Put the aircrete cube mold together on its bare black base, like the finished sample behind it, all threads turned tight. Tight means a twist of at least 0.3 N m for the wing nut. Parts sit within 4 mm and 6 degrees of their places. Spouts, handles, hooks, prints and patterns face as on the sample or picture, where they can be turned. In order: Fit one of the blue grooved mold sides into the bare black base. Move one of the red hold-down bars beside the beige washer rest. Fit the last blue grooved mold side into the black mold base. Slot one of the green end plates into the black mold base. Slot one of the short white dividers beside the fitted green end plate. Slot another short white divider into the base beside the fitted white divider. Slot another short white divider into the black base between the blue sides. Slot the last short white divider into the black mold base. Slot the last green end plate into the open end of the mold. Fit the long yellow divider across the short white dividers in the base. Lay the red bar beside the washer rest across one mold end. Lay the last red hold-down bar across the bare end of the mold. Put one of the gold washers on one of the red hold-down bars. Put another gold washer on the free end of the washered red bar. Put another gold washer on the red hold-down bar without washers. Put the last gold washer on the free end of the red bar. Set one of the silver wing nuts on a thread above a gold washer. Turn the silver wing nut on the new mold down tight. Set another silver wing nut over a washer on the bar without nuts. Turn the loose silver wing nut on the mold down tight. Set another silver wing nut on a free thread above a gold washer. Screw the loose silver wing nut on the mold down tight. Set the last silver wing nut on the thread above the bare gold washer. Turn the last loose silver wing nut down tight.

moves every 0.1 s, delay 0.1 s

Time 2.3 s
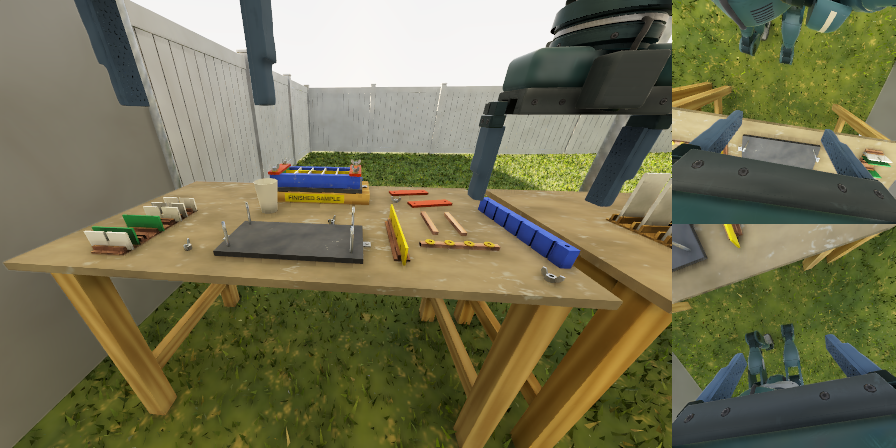C526 R554520309499600500599501486110e598484250 L471497303501600500401501515110e415478268 E509526

hold
R500499500 L500498500
R500495500e500495500 L500494500e500495500
R500489500e500488500 L500489500e500488500
R500483500e500482500 L500484500e499483500
R500479500e500480500 L500480500e500480500
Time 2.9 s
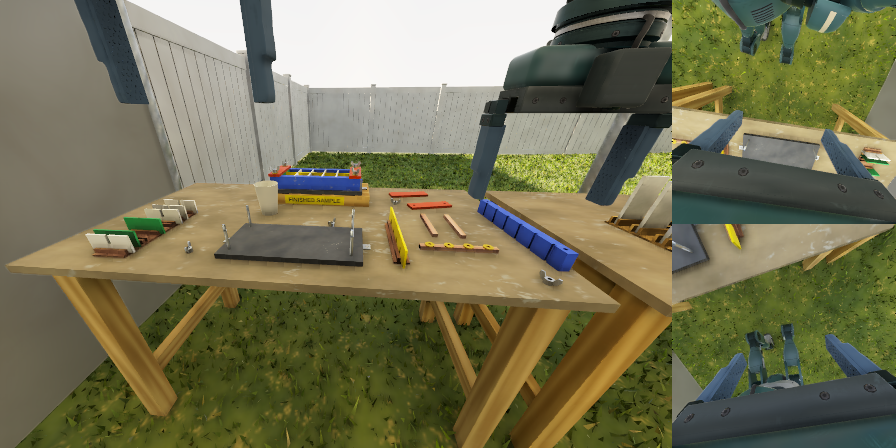C526 R554520309499600500599501486110e598485250 L471497303501600500401501515110e415479268 E509526

R500475500e499479500 L500476500e502479500
R500475500e498479501 L500474500e503478499
R500477500e499479500 L500477500e501479500
R500479500e500479500 L500480500e500479500
R500480500e500479500 L500480500e500479500
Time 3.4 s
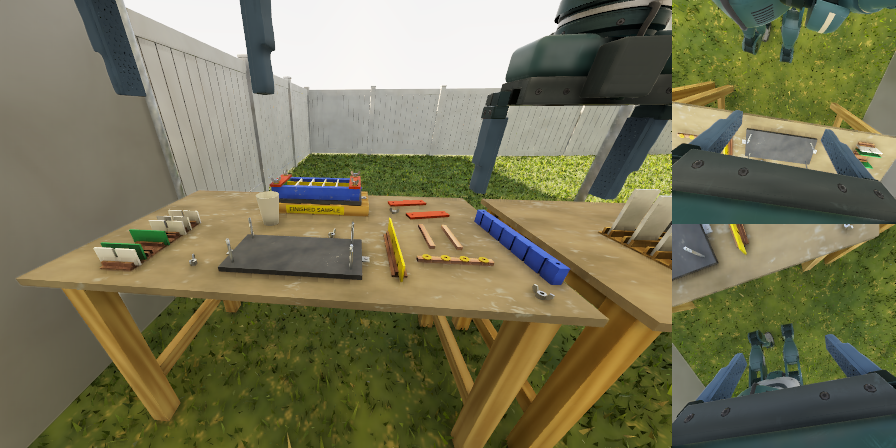C526 R554518309499600500599501486110e597485250 L471495303501600500401501515110e416479268 E509526

R500481500e501480500 L500480500e499480501
R500480500e500480500 L500479500e500480501
R500479500e500479500 L500479500e500479499
R500479500e500479500 L500480500e500479500
R500479500e500479500 L500480500e500479500
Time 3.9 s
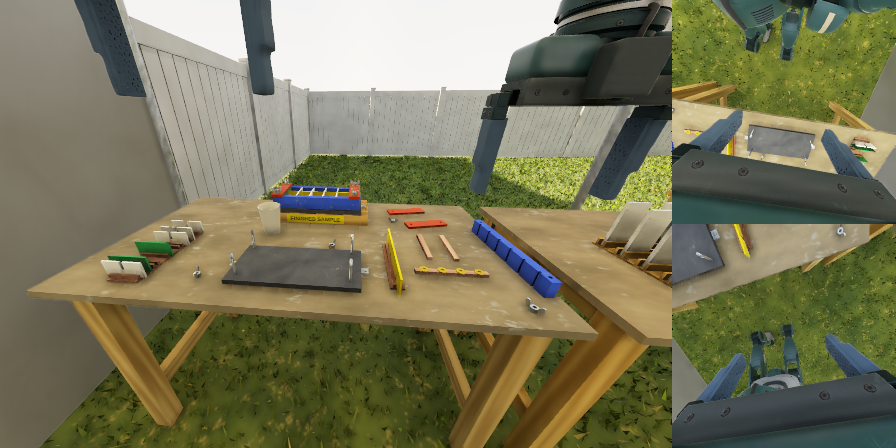C526 R554519309499600500599501486110e597485250 L471495303501600500401501515110e416479268 E509526

R500479500e500479500 L500479500e500479500
R500480500e500479500 L500479500e500479500
R500480500e500479500 L500480500e499480501
R500479500e500479500 L500479500e500479500
R500479500e500479500 L500479500e500479500
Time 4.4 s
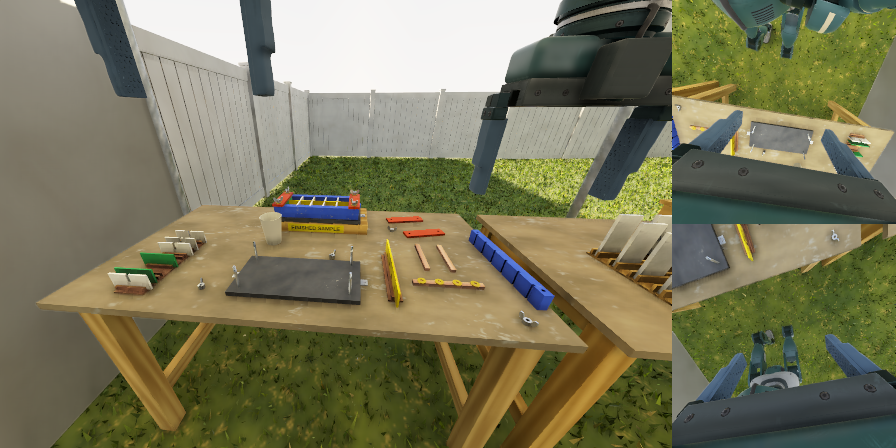C526 R554519309499600500599501486110e597485250 L471495303501600500401501515110e416479268 E509526

R500479500e500479500 L500479500e500479500
R500480500e500479500 L500480500e500479500
R500481500e501480500 L500481500e499480500
R500484500e502480500 L500484500e498481500
R500489500e502484500 L500489500e497484500
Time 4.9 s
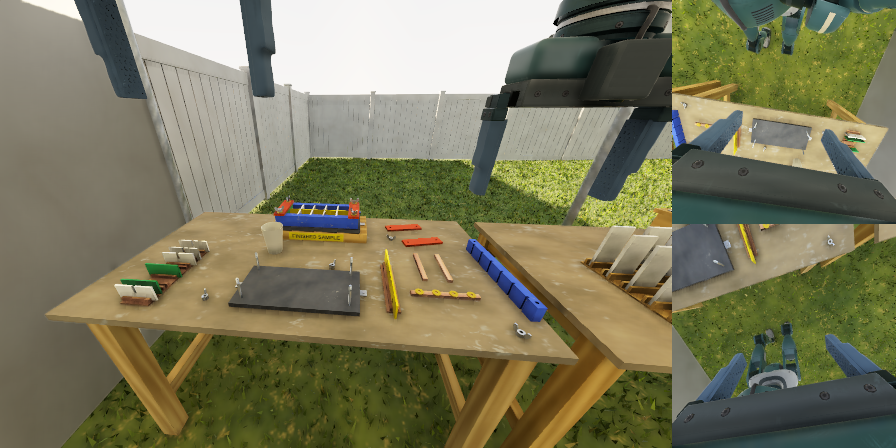C526 R554519309499600500599501486110e597485250 L471496303501600500401501515110e415479268 E509526

R500495500 L500494500
L500498500
hold
hold
hold
B501499499
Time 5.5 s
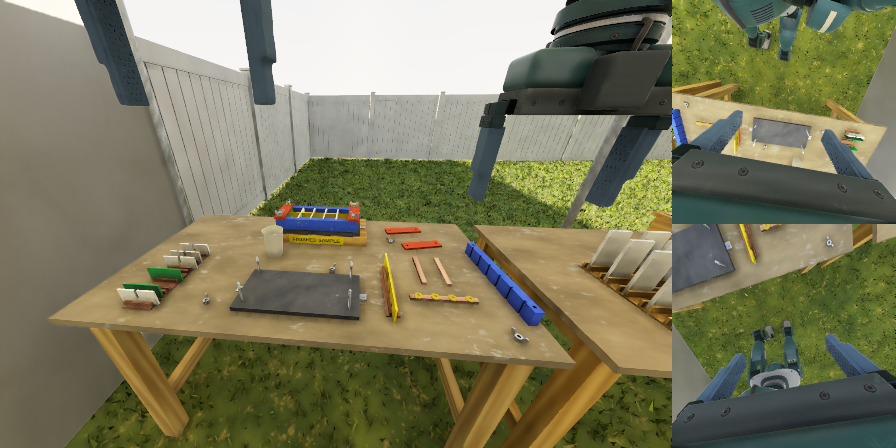C526 R554520309499600500599501486110e598484250 L471497303501600500401501515110e415478268 E509526

B506496495
B514491487
B523484478
B531478470
B538473463
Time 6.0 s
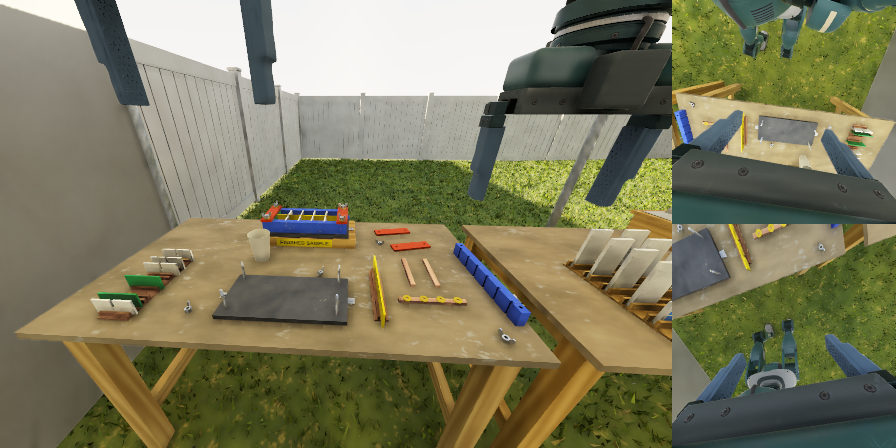C526 R554520309500600500599500486110e597484250 L471497303501600501401501515110e413478266 E509526

B543469457
B547466454
B551463451
B553461448
B553461448
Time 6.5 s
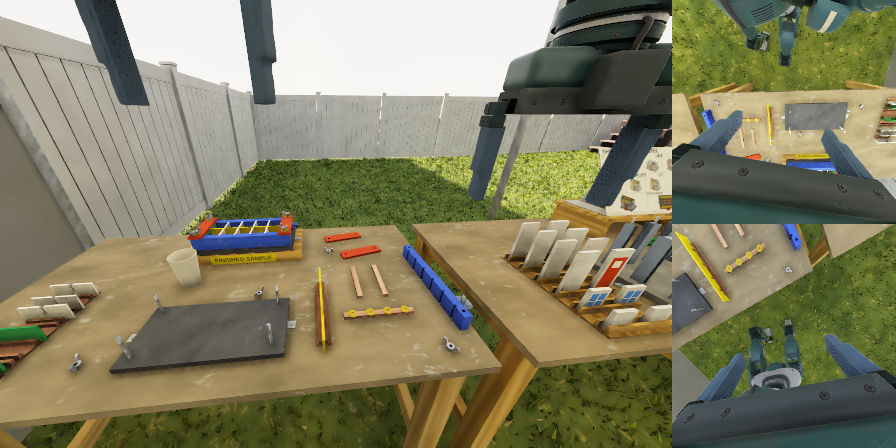C526 R554520309499600500599501486110e595484249 L471497303501600500401501515110e412478263 E509526

B551462449
B548464452
B545467455
B540472461
B533477467
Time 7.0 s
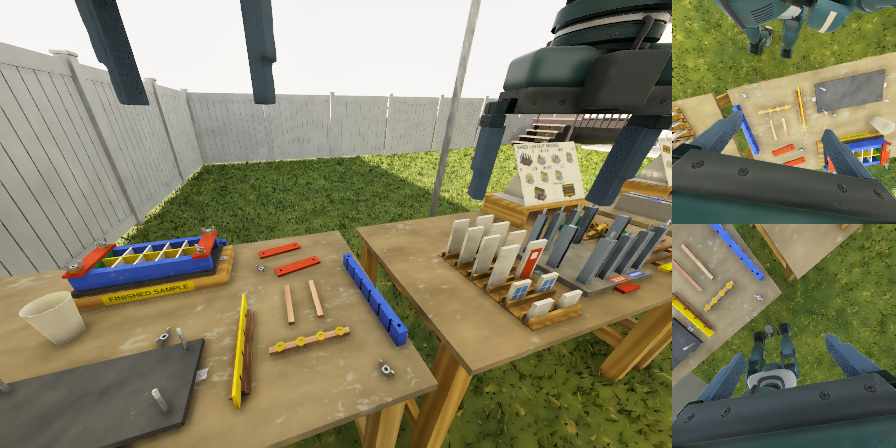C526 R554520309499600500599501486110e595484249 L471497303501600500401501515110e412478264 E509526

B525482475
B518488483
B509494491
R498499499
hold
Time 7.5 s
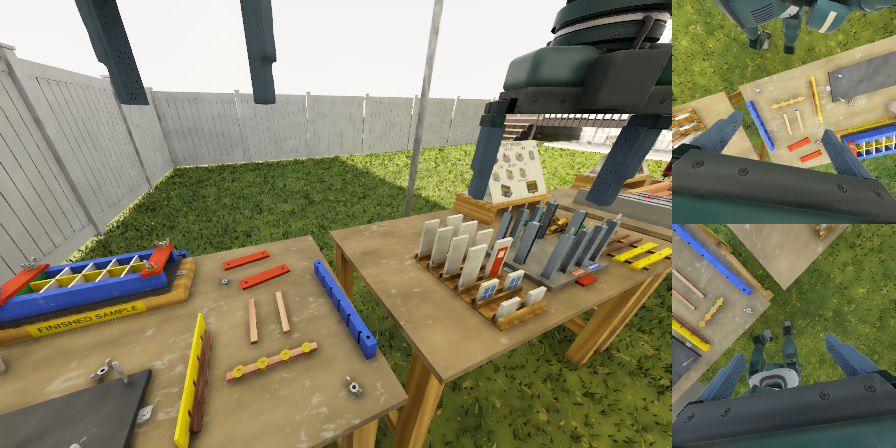C526 R554520309499600500599501486110e597484250 L471497303501600500401501515110e414478267 E509526

hold
hold
hold
hold
hold
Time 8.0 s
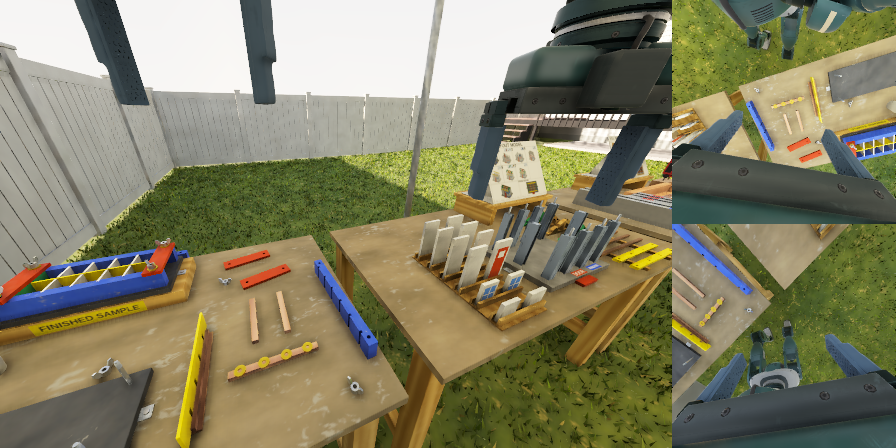C526 R554520309499600500599501486110e598484250 L471497303501600500401501515110e415478268 E509526

R503505498 L502505502500499500460
R508512495 L504512505500498500460
R516522491e524516495 L508523510500497500460
R523530486e532523492 L512532515500496500460
R528537484 L515540518500494500460
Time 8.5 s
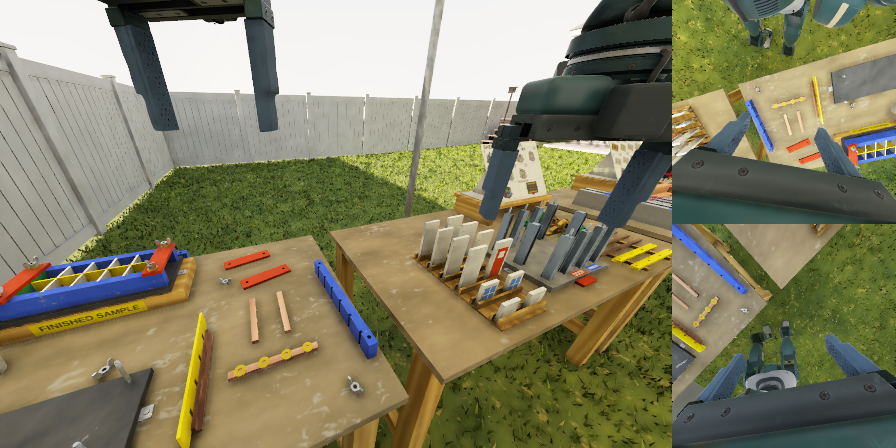C526 R559527306499600500599501486110e603487249 L473504306501600500401501511085e415479269 E509526

R529541483e536533487 L516544519500494500464
R530542482 L516545520500494500500e504510522
R530542482500501500500 L516545520500494500500
R530542481 L516545520500494500500
R529541481e527544481 L516545520500493500500
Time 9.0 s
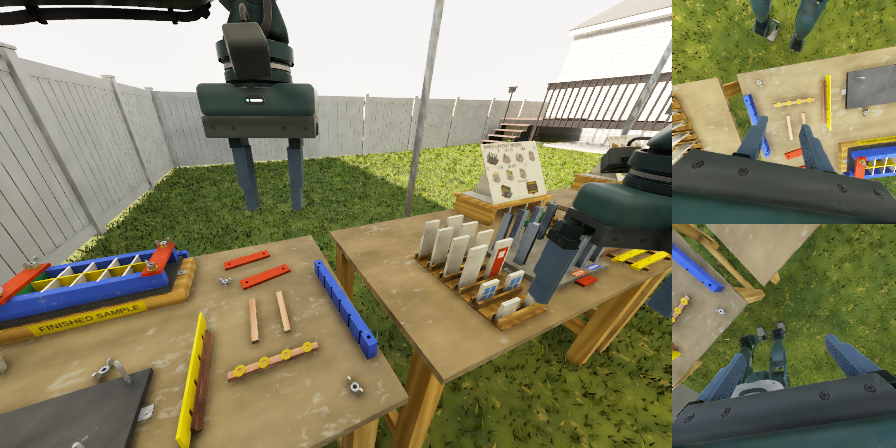C526 R575549296499600500599501484110e622504240 L482528317500600500400500500044e416484279 E509526

R529541482 L516545520500493500500
R530542482 L516546521500494500500e516509519
R530542482 L516546520500494500500e518510519
R529541482 L516545520501493500500e519512520
R527538484500501500500 L516545520501493500500e520513520
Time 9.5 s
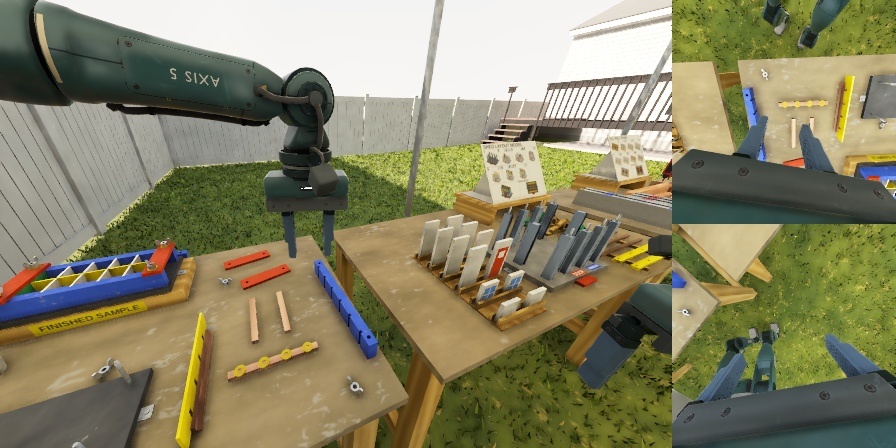C526 R591572286499600500599501484110e633529227 L490553328500600499401500487044e424489290 E509526

R524534486 L516545521500494500500e522515520
R518525490 L516545521500494500500
R511515494 L516545520501494500500e519525523
R505506497 L516545520501494499500e517530524
L516546520500494499500
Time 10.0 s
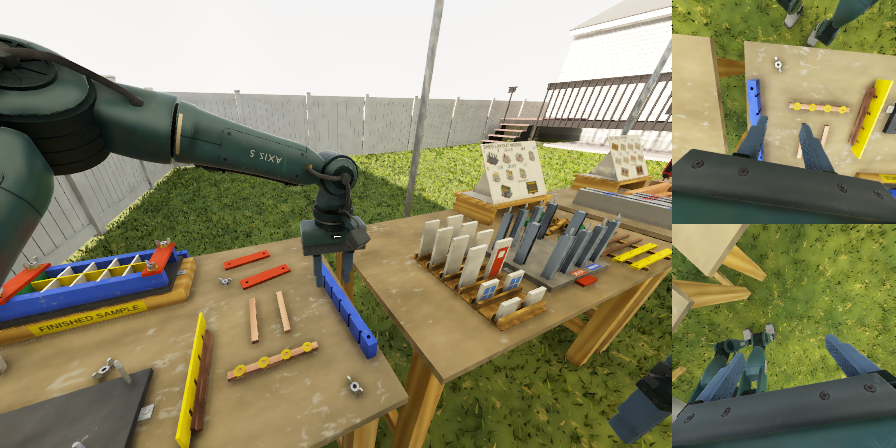C526 R601586280499600500599500483110e635546215 L499577339499600500403499476044e436499302 E509526

L516545521500493500500
R500500500 L517545521501493500500e521536519
L517545520501494500500
L516545520501494499500
L515541519501494499500
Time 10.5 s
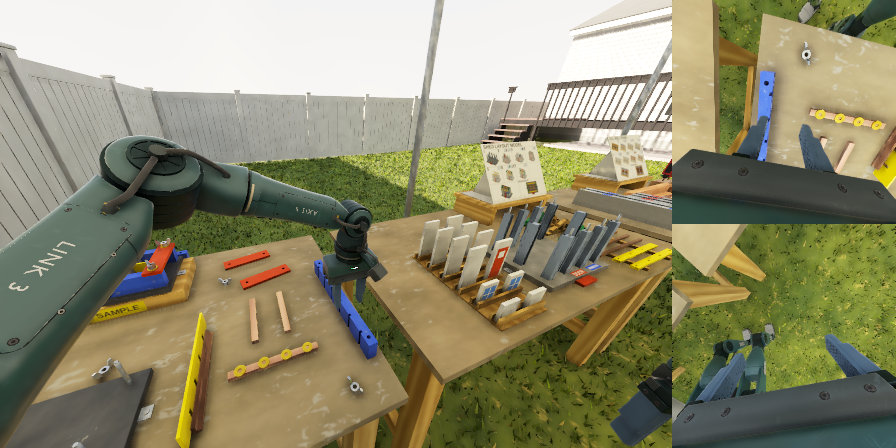C526 R602586280500600500599500483110e635547215 L508602350500600499407499464044e448517313 E509526

L513536516501495500500
L510525512501497500500e513527504
L506515507500498500500e506521503
L502507504
hold
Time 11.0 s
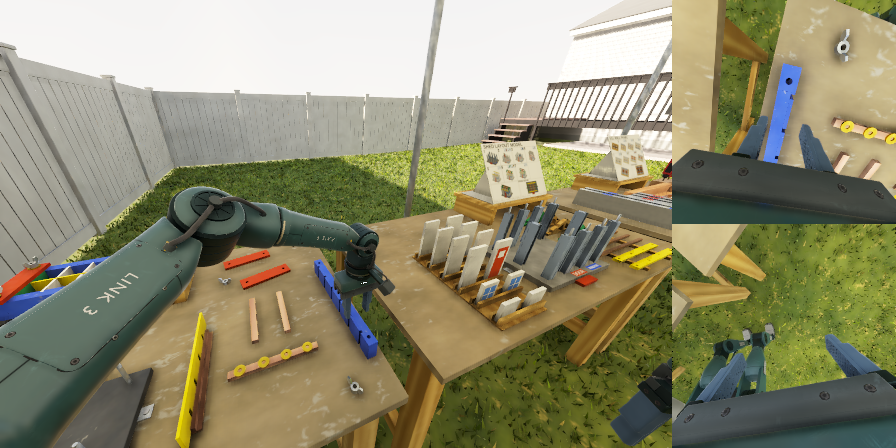C526 R602586280500600500599500483110e635547215 L513616357500600499410500457044e456533316 E509526

hold
hold
hold
L499503504
L497506509
L496510514
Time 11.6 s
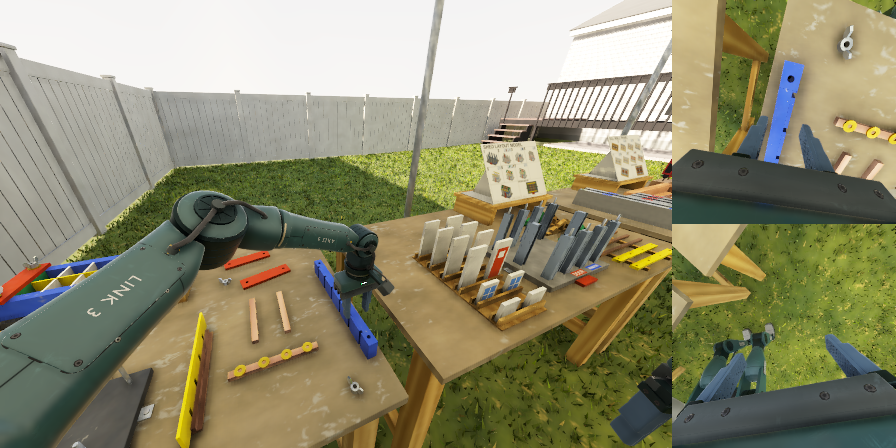C526 R602586280500600500599500483110e635547215 L513617358500600500410500457044e457534316 E509526

L495512517
L497513513
L498514508
L499515503501500500500
L500515501
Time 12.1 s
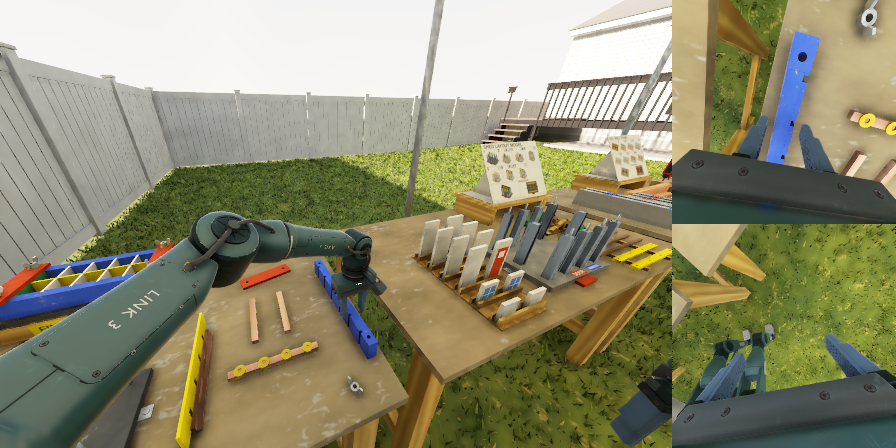C526 R602586280500600500599500483110e635547215 L511624364500600500410500457044e459542317 E509526

L500513499
L500510500
L500506500
hold
hold
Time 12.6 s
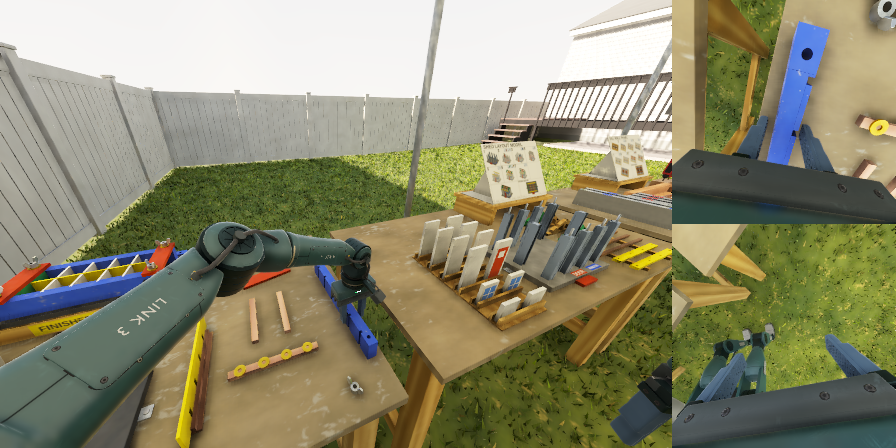C526 R602586280500600500599500483110e635547215 L511630364500600500410500457044e460546316 E509526

L500500501500500500460
L500500501500500500460
L500500500500500500461
hold
hold
hold
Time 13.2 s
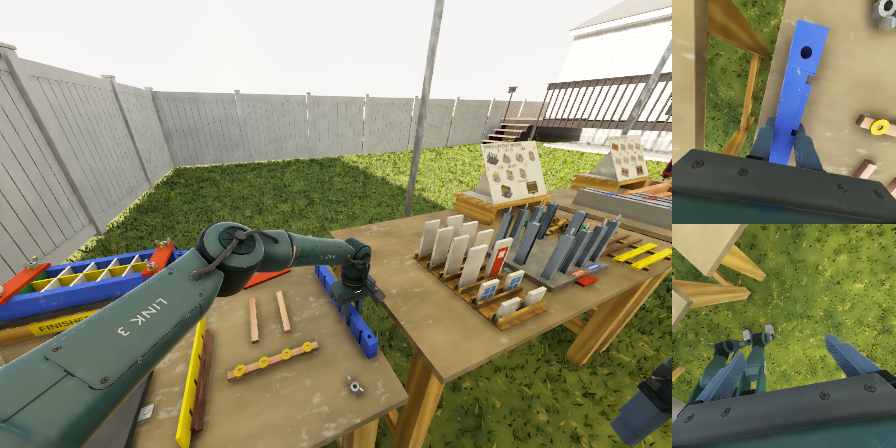C526 R602586280500600500599500483110e635547215 L511630364500600500410500457026e461546316 E509526

L500499500
L500493500
L498485499500499500500
L490475497501496500500
L479468493502493501500
L464472488501490501500
L454482483501487501500e447473498
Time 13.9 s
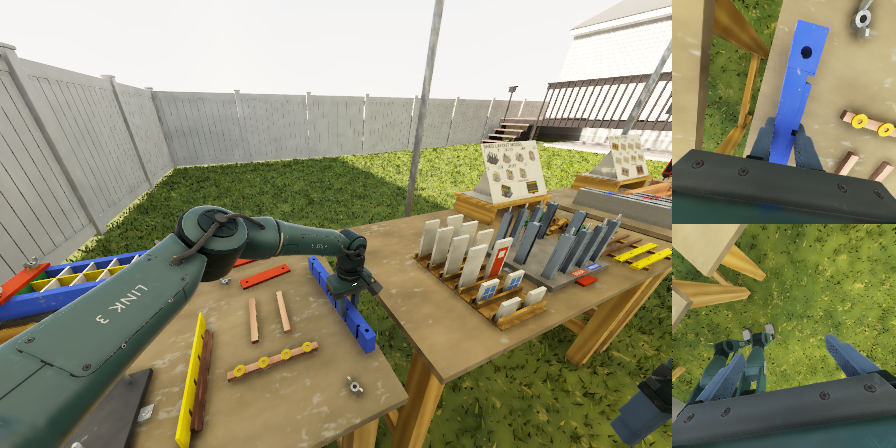C526 R602586280500600500599500483110e635547215 L507621362500600499412500452026e453538317 E509526

L448487480501484500500
L448487479501484500500e442483490
L448486480501484501500e446488487
L448486480500484501500e446493483
L448486480501485501500e445496478
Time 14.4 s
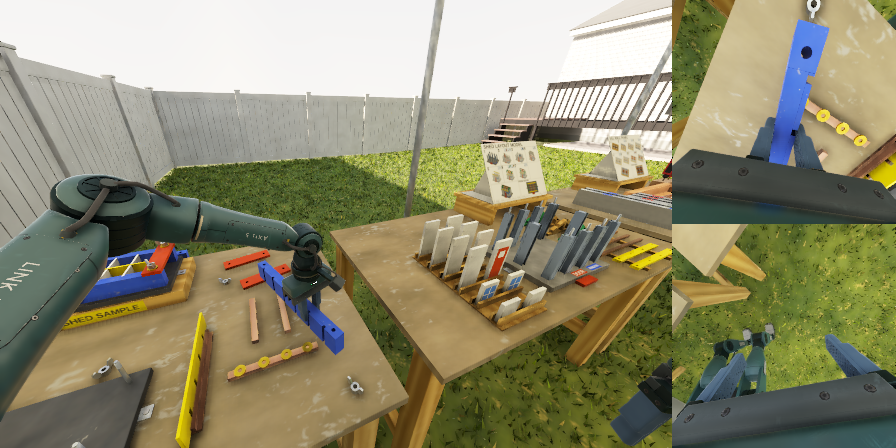C526 R602586280500600500599500483110e635547215 L481614352501600500429500430026e424528313 E509526

L448486480501485501500e448496474
L449485480501484501500e450502471
L448485480500484502500e451506467
L448487480500485501500e456506464
L448488481500485501500e457512460
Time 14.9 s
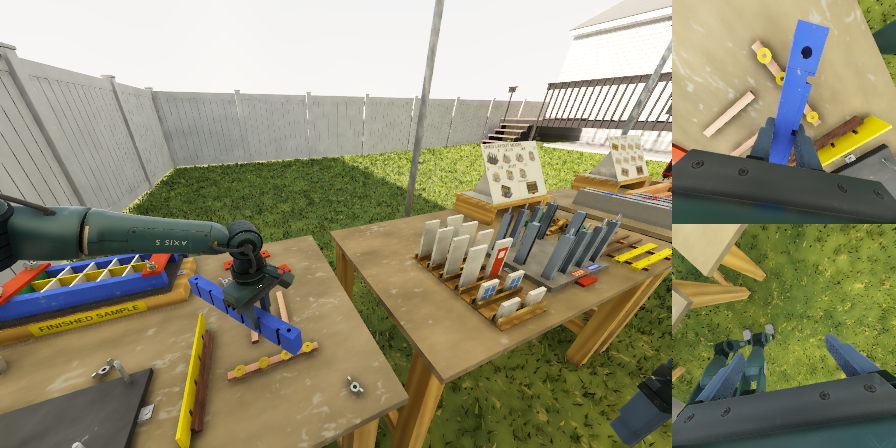C526 R602586280500600500599500483110e635547215 L453607341501600500452500412026e396528298 E509526

L447490480500484502500
L448492480501484502500
L448493480501484502500
L447494479500484502500
L446495479500484502500
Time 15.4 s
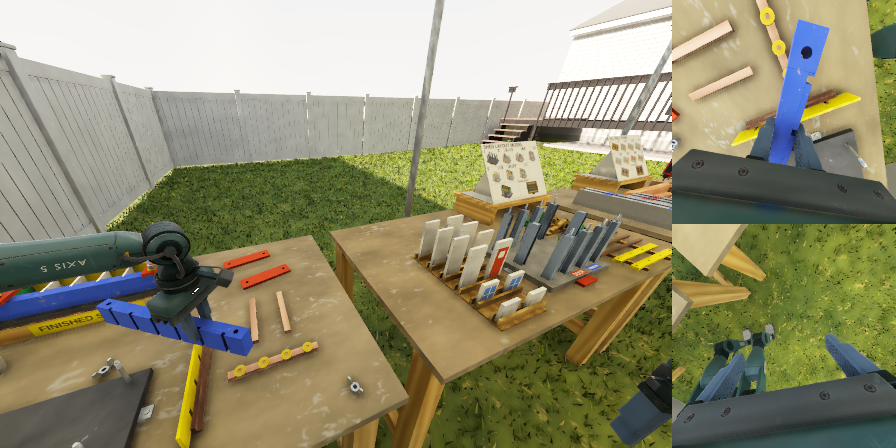C526 R602586280500600500599500483110e635547215 L425603331502600500480501402026e375536275 E509526

L447496480500484501500
L447496481500484502500
L447497481499484502500
L447499480499484502500e497524463
L447500480500484502500e500525467
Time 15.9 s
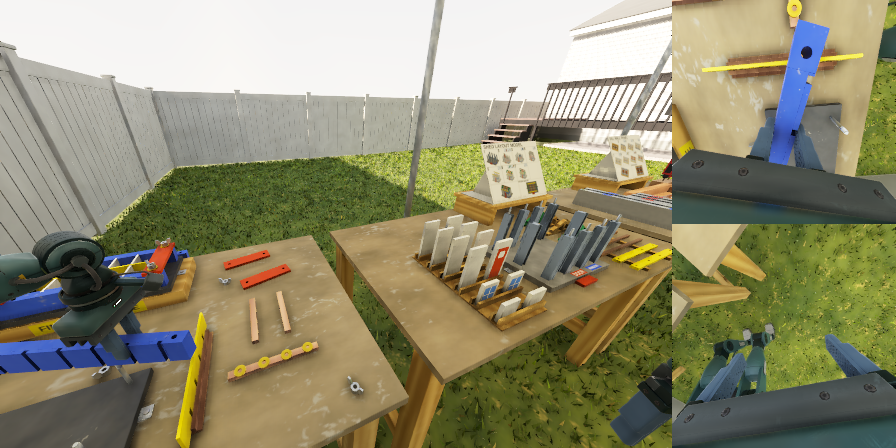C526 R602586280500600500599500483110e635547215 L397601320502600500510500400026e367549250 E509526

L451499482500485502500
L456499483499486502500
L470502488499491502500
L482504494499495503500
L493501498
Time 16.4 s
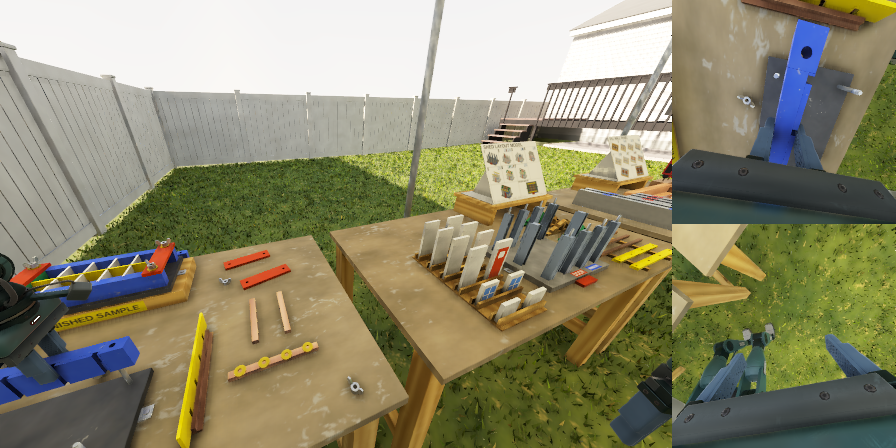C526 R602586280500600500599500483110e635547215 L373603310502600500535500406026e368558236 E509526

hold
L500498500
hold
L499498501
L496499502
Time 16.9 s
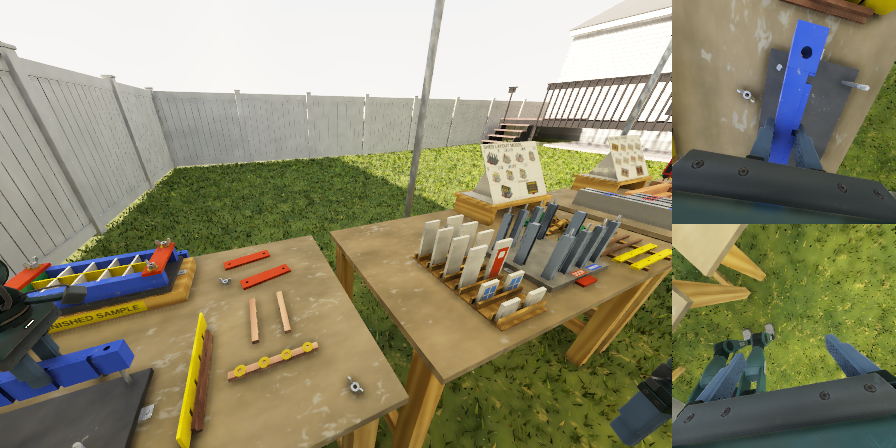C526 R602586280500600500599500483110e635547215 L371604310501600500536500407026e368558235 E509526

L492500504
L488501506500499502500
L487502508
L490503506
L495503502
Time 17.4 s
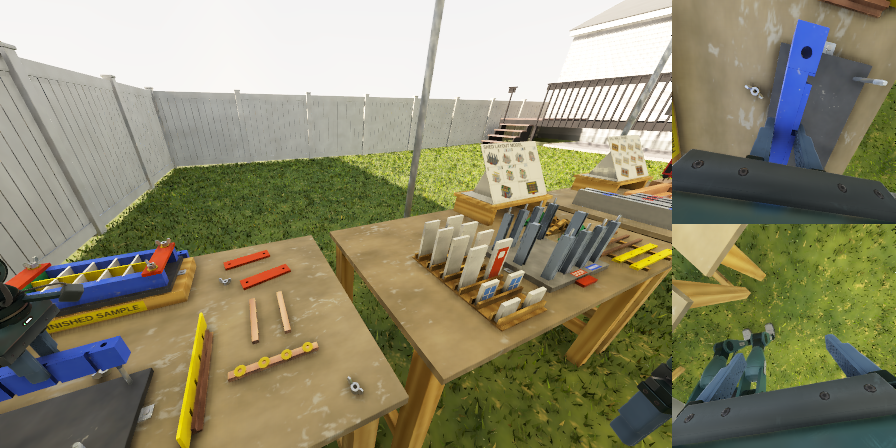C526 R602586280500600500599500483110e635547215 L366605313501600501537500407026e368557237 E509526

L498503500
L500503500
L500502500e500502500
L500502500e500502501
Le500501501
